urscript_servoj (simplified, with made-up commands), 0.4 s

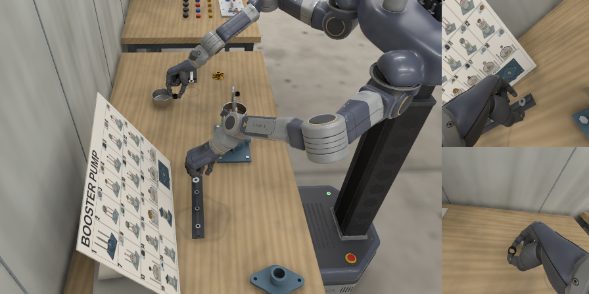R joints 38 90 -107 76 59 -42 89, 664 -176 102, 16 36 -92, 92 -40 0, 8, tips 15 29 124, 16 61 126, 7 44 66, -10 42 59, -21 41 53. L joints 37 95 -118 89 55 -44 76, 582 179 53, 0 -1 -100, -100 -2 0, 21, tips 15 -22 125, 15 -72 125, 6 -43 74, -10 -40 66, -22 -39 60. Torso joints 550. Base. Camera 588 984 959, -6 -71 -70, -100 7 2
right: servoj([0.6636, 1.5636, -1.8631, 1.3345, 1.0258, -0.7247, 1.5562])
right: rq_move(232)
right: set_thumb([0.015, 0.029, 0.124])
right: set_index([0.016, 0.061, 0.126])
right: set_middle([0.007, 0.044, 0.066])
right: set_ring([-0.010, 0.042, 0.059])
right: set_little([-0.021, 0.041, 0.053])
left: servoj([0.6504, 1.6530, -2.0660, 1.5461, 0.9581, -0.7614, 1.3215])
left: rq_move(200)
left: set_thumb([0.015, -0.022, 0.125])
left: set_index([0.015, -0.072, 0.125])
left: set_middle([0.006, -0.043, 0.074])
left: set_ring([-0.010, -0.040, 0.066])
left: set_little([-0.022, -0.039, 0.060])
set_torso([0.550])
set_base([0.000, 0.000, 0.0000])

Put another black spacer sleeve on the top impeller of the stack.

right: servoj([0.6009, 1.6741, -1.7837, 1.6512, 0.9019, -1.1268, 2.0283])
right: rq_move(255)
right: set_thumb([0.016, 0.038, 0.122])
right: set_index([0.017, 0.053, 0.124])
right: set_middle([0.007, 0.044, 0.065])
right: set_ring([-0.010, 0.043, 0.058])
right: set_little([-0.021, 0.041, 0.052])
left: servoj([0.6504, 1.6556, -2.0647, 1.5459, 0.9630, -0.7618, 1.3182])
set_torso([0.549])
set_base([0.000, 0.000, -0.0001])
